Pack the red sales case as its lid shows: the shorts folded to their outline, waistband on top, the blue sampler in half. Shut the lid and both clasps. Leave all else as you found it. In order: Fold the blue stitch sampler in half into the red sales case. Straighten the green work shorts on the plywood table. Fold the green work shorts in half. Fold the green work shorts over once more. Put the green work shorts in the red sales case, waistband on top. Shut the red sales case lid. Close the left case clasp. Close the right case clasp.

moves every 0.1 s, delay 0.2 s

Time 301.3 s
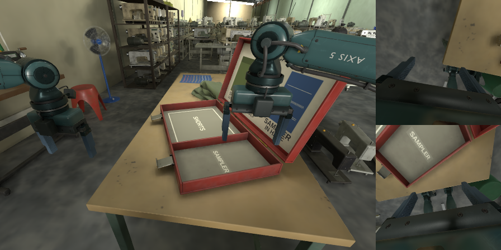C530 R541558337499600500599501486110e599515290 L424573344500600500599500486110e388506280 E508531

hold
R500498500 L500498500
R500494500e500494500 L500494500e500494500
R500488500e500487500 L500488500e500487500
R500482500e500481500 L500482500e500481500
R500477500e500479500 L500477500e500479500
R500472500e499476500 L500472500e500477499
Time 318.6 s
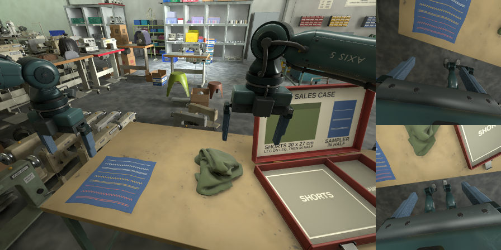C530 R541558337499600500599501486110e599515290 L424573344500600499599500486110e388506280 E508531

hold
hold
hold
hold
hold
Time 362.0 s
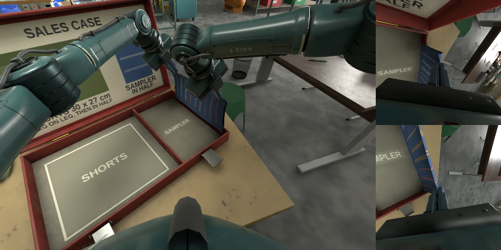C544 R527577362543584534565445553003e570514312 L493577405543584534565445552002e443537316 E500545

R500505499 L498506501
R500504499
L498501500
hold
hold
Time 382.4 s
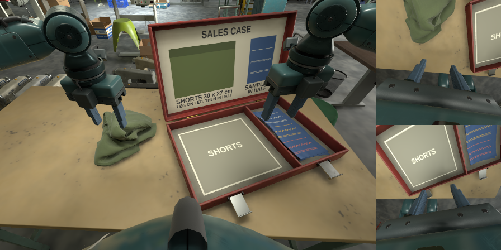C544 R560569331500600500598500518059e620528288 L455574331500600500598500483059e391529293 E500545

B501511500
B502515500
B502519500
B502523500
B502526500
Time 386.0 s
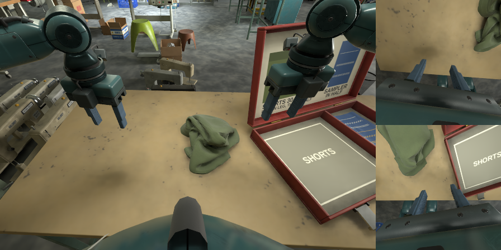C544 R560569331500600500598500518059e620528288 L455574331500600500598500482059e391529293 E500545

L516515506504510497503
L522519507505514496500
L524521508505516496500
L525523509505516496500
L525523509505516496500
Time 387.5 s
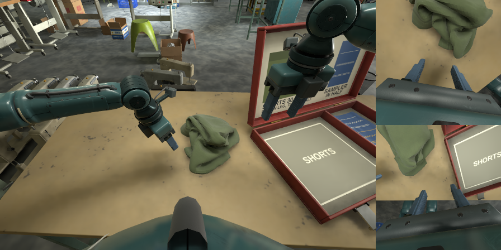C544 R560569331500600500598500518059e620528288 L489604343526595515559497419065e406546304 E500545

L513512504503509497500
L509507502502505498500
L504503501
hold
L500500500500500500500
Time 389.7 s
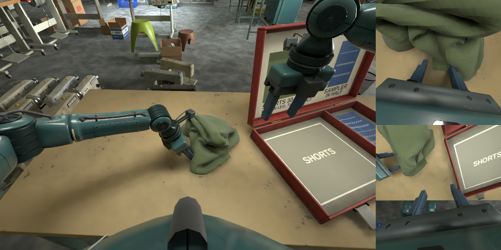C544 R560569331500600500598500518059e620528288 L504627350537591517541501409052e419560307 E500545

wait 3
L500501500
hold
L500501500
L501501500
L501502501
L501502501
L501502500500500500460
L500501500500500500460
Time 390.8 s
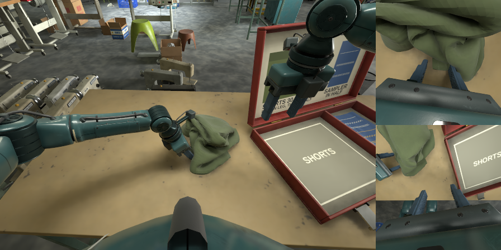C544 R560569331500600500598500518059e620528288 L504628350537591517541501409052e419561307 E500545

L500501500500500500460
L500500501500500500460
L500500500500500500490
L500500500500500500490
L500501500500500500490
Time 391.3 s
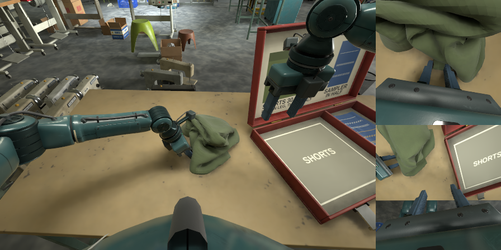C544 R560569331500600500598500518059e620528288 L505629350537591517541500409024e419561307 E500545

L501502501500500500490
L501502501500500500494
L500502500500500500495
L500502500500500500495
hold
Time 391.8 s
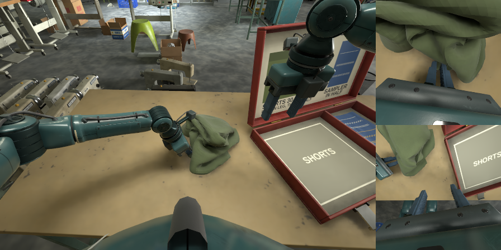C544 R560569331500600500598500518059e620528288 L505629351537591517541500409011e420561307 E500545

L500502500500500500495
hold
hold
L499503499
L499503499499500501490
hold
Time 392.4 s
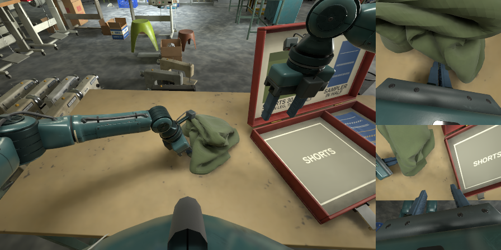C544 R560569331500600500598500518059e620528288 L505628351538591517541501409004e420561307 E500545

hold
L499502499
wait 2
L498503499
L496502499500500500500
L492501498
L488499498500499499500
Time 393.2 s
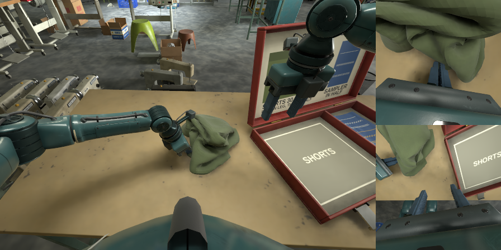C544 R560569331500600500598500518059e620528288 L505628351537591517541500409004e419561307 E500545

L483497497
L480495497501500499500
L477492496501500498500
L474489496501500497500
L472487496501500497500
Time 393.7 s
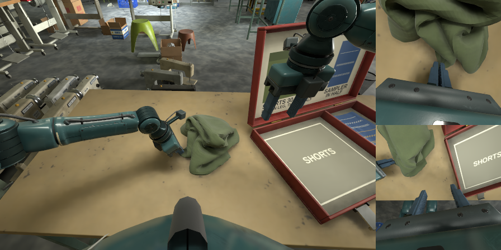C544 R560569331500600500598500518059e620528288 L498627349538591518541500409004e412560304 E500545

L472485496501500497500
L475482497501500497500
L479480498501500497500
L485478499502499496500
L489477500503497495500e484489488
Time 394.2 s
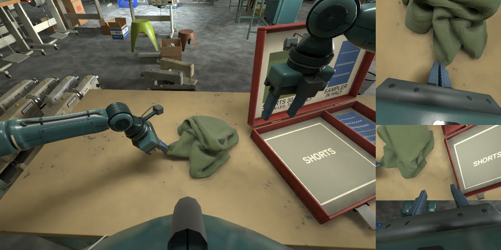C544 R560569331500600500598500518059e620528288 L482618347544588520542500409004e398557296 E500545

L491473501503496494500e485488488
L492469502504496493500e485488487
L493466502504497493500e486489487
L494464502504497493500
L495462502504496493500
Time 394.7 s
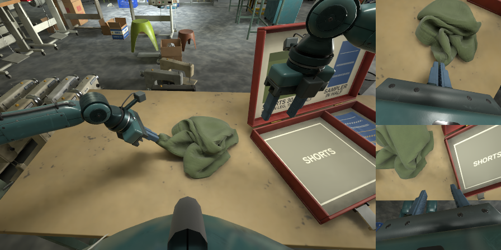C544 R560569331500600500598500518059e620528288 L477604347551581528547501412004e389551289 E500545

L496461501504496493500
L496460502504496493500
L497460502503496493500
L498460502503496493500
L499461501504496493500
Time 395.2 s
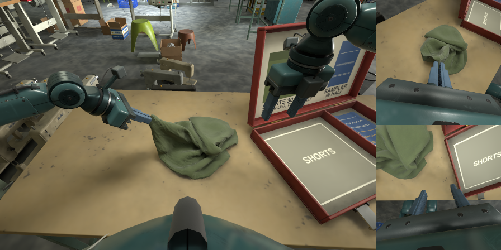C544 R560569331500600500598500518059e620528288 L474583348559572537553501415004e383546282 E500545

L499462502505497494500
L501462502505497494500e496489495
L501463502505497494500
L501464501505497494500
L501464502505498494500
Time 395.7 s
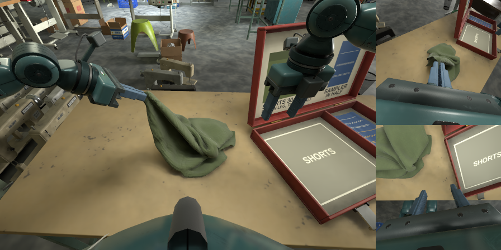C544 R560569331500600500598500518059e620528288 L474563349564561546558501419004e380541279 E500545

L501463502505498494500
L501462502505497494500
L501463502505497494500
L501463503505498494500
L502463503505498493500e500492500
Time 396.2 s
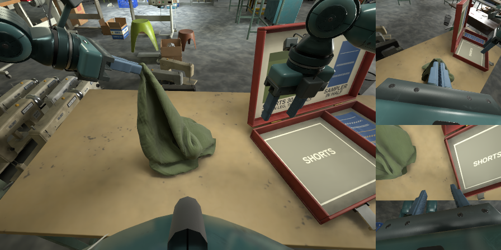C544 R560569331500600500598500518059e620528288 L474545350567551553562501421004e379537278 E500545

L502463503505497493500e501490501
L502462502505497494500
L503463502505498494500
L504463503505498494500
L504464503505497494500
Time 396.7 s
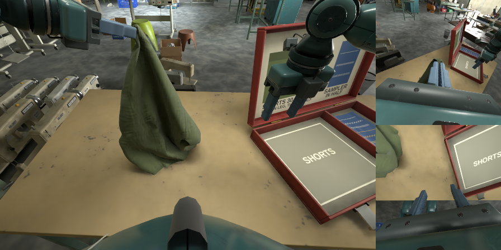C544 R560569331500600500598500518059e620528288 L476524351570537561566501424004e380533278 E500545

L504464503505497494500
L504468502505498495500
L504471502505498495500
L504476502503498496500e504490504
L503479501503499497500
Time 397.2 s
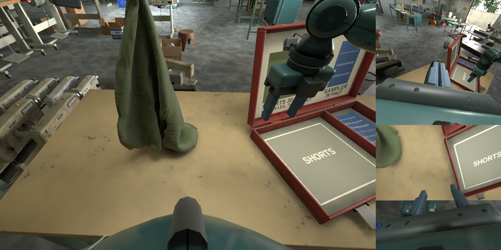C544 R560569331500600500598500518059e620528288 L478506353570525567569501427004e382529282 E500545

L503484501503499497500
L502487501
L501491501501499498500
L501494500
hold
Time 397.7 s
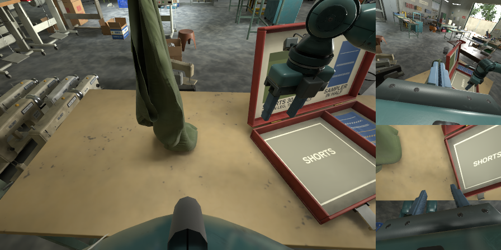C544 R560569331500600500598500518059e620528288 L479497353570519569570500429004e384525284 E500545

hold
hold
hold
hold
hold
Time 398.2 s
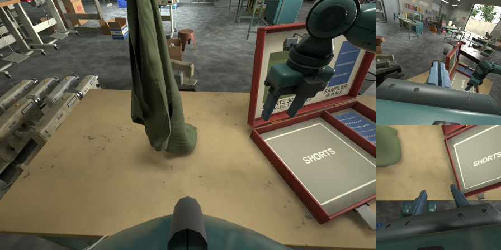C544 R560569331500600500598500518059e620528288 L480496353570518569570500429004e385525285 E500545

hold
R500499500 L500498500
R500494500e500494500 L500493500e500495500
R500487500e500487500 L500486500e499486499
R500480500e500480500 L500479499e499480499
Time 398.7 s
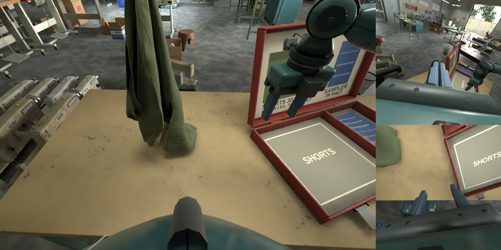C544 R560569331500600500598500518059e620528288 L480495353570518569570500429004e385525285 E500545

R500475499e500477500 L500474499e501478501
R500475500e499478500 L500475500e501478501
R500479500e500481500 L500479500e500481500
R500481500e500482500 L499481500501500499500e499482500
R500479500e500479500 L500478500e500480500
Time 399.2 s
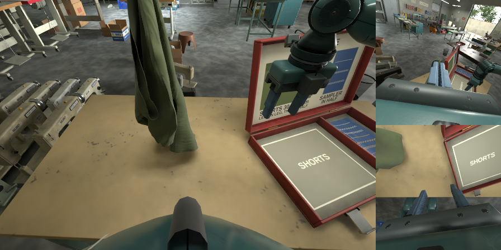C544 R560567331500600500598500518059e620528288 L480494353570518569570500429004e385525285 E500545

R500479500e500479500 L500478500e500479500
R500480500e500479500 L500479499e500479500
R500479500e500479500 L500479500e500478500
R500481500e501479500 L499481500e499479499
R500487499e501483499 L500487500e499483499
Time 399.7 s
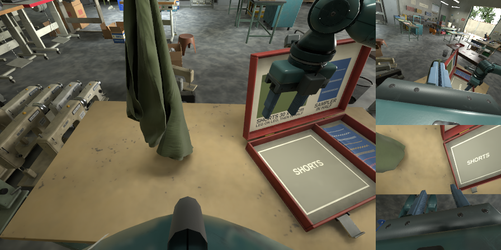C544 R560567331500600500598500518059e620528288 L480494353570518569570500429004e385526285 E500545

L500494500
hold
hold
hold
R500499500
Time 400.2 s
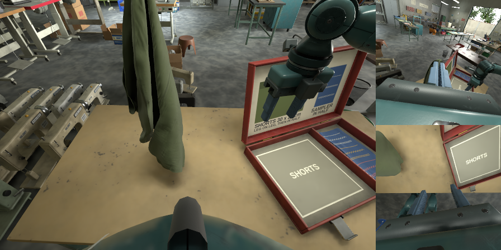C544 R560569331500600500598500518059e620528288 L479496354570518569570500429004e385525285 E500545

hold
hold
hold
hold
hold
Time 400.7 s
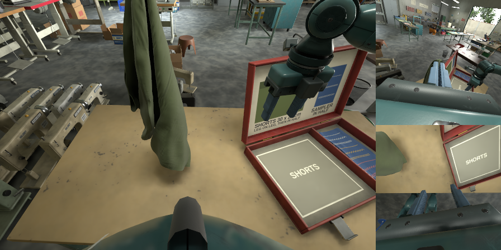C544 R560569331500600500598500518059e620528288 L480496354570518569570500429004e385525285 E500545

hold
hold
hold
hold
hold
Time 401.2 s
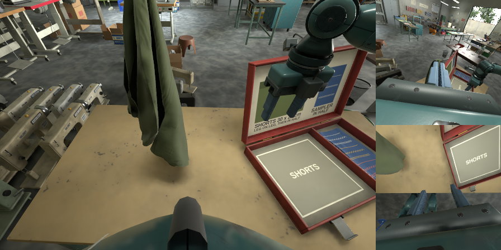C544 R560569331500600500598500518059e620528288 L480496354570518569570500429004e385525285 E500545

hold
hold
hold
hold
hold
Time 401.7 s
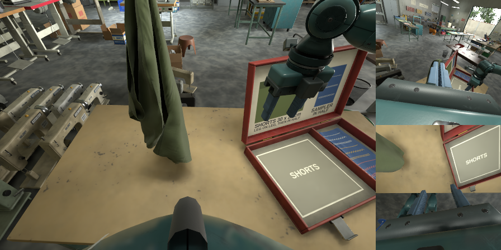C544 R560569331500600500598500518059e620528288 L480496354570518569570500429004e385525285 E500545

hold
hold
hold
hold
hold
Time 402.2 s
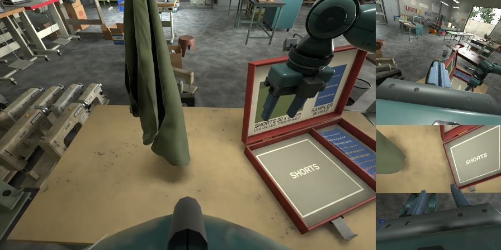C544 R560569331500600500598500518059e620528288 L480496354570518569570500429004e385525285 E500545

hold
hold
hold
hold
hold
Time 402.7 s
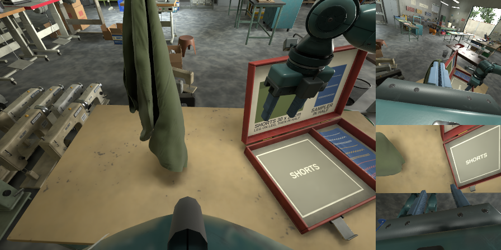C544 R560569331500600500598500518059e620528288 L480496354570518569570500429004e385525285 E500545

hold
hold
hold
hold
hold
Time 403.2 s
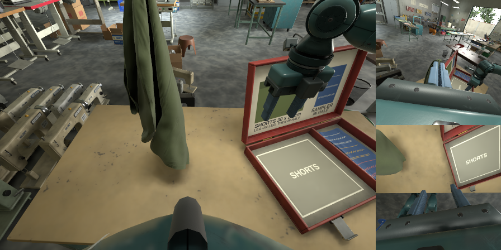C544 R560569331500600500598500518059e620528288 L480496354570518569570500429004e385525285 E500545

hold
hold
hold
hold
hold
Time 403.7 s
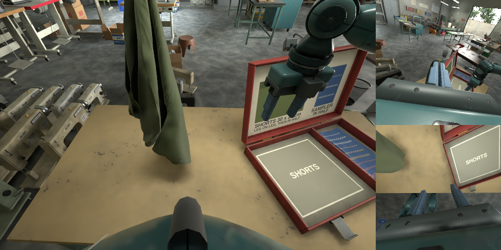C544 R560569331500600500598500518059e620528288 L480496354570518569570500429004e385525285 E500545

hold
hold
hold
hold
hold
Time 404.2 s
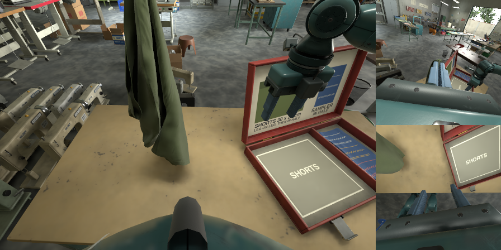C544 R560569331500600500598500518059e620528288 L480496354570518569570500429004e385525285 E500545

hold
hold
hold
hold
hold
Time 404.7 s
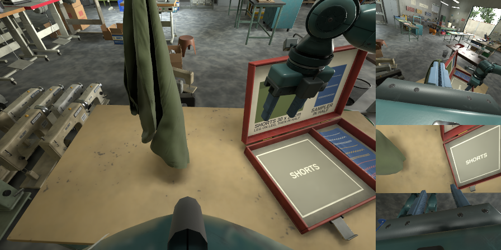C544 R560569331500600500598500518059e620528288 L480496354570518569570500429004e385525285 E500545

hold
hold
hold
hold
hold
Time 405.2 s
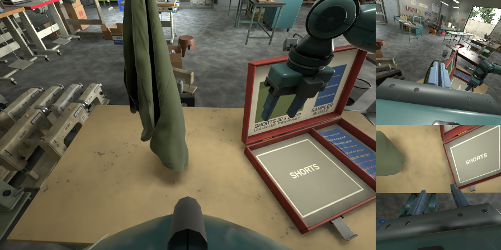C544 R560569331500600500598500518059e620528288 L480496354570518569570500429004e385525285 E500545

hold
hold
hold
hold
hold
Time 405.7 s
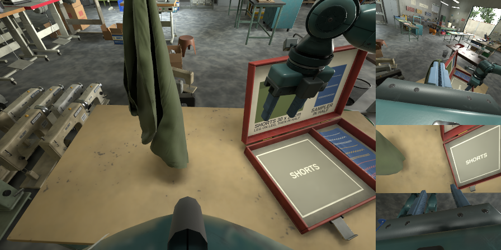C544 R560569331500600500598500518059e620528288 L480496354570518569570500429004e385525285 E500545

hold
hold
hold
hold
E500498
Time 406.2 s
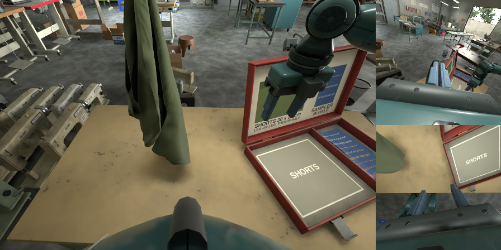C544 R560569331500600500598500518059e620528288 L480496354570518569570500429004e385525285 E500545

E500481
E500454
E500429
E500421
E500437
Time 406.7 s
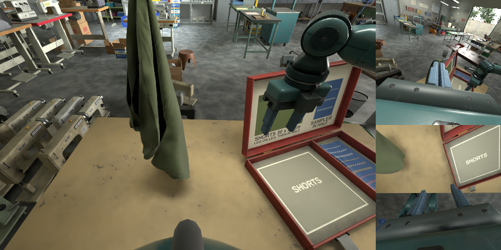C538 R560571330500600500598500518059e620530286 L479498352570518569570500429004e385527283 E500539

hold
hold
hold
hold
hold
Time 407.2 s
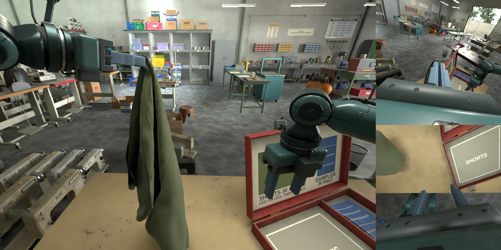C523 R559576327500600500598500518059e620535284 L479503349570518569570500429004e385532280 E500524

hold
hold
hold
hold
hold
hold
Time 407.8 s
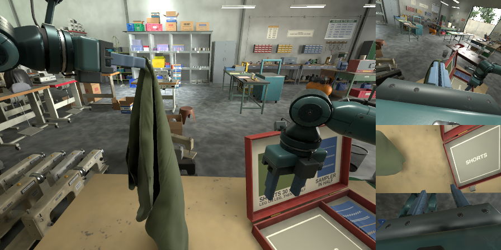C523 R559576327500600500598500518059e620535284 L479503349570518569570500429004e385532280 E500524

hold
hold
hold
hold
hold
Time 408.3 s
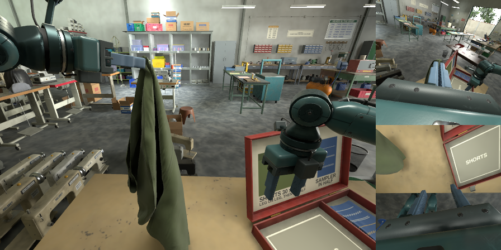C523 R559576327500600500598500518059e620535284 L479503349570518569570500429004e385532280 E500524

hold
hold
hold
hold
hold
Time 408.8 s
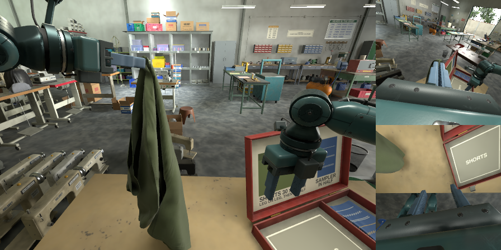C523 R559576327500600500598500518059e620535284 L479503349570518569570500429004e385532280 E500524

hold
hold
hold
hold
hold
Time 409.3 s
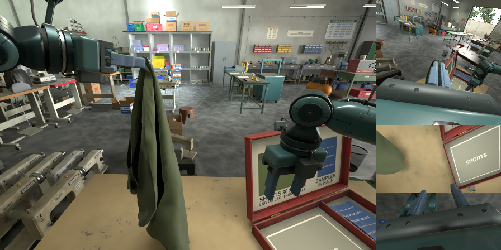C523 R559576327500600500598500518059e620535284 L479503349570518569570500429004e385532280 E500524

hold
hold
hold
hold
hold
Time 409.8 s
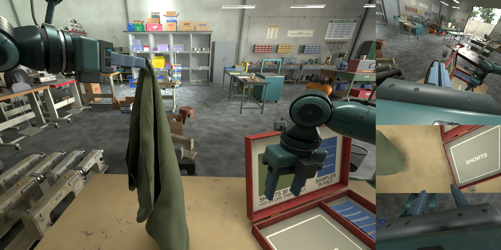C523 R559576327500600500598500518059e620535284 L479503349570518569570500429004e385532280 E500524

hold
L497499500500499500500
L494499500
L489498500500498500500
L484498501500497500500
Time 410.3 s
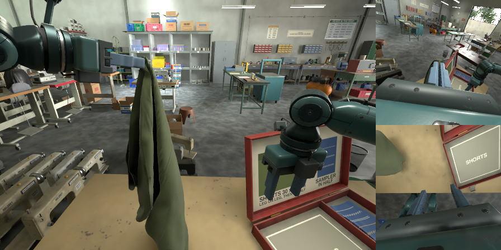C523 R559576327500600500598500518059e620535284 L479503349569518570571500430004e384532280 E500524

L478496502499496501500
L474496503499496501500
L469496503499495501500
L466497503499494501500
L465497503499494501500
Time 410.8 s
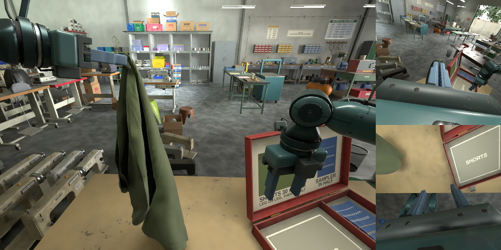C523 R559576327500600500598500518059e620535284 L468501350565520573575500434004e381533276 E500524

L466497503499495500500
L466498503499495500500
L466498502499494501500
L466498502499494501500
L466499502499494501500
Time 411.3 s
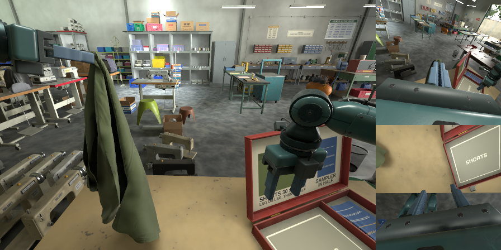C523 R559576327500600500598500518059e620535284 L450500352557523579581500441003e377535268 E500524

L466499502499494501500e494499484
L466499501499494501500
L466499500498495501500
L465500500498495501500
L465501501498495501500
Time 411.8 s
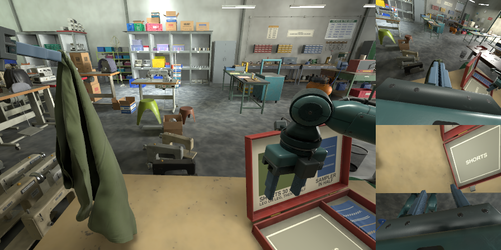C523 R559575327500600500598500518059e620535284 L431500353548526584587500450003e373535260 E500524

L466502501499494501500
L467501500499494501500
L466501500498495501500
L466502500498495500500
L466503500498495500500
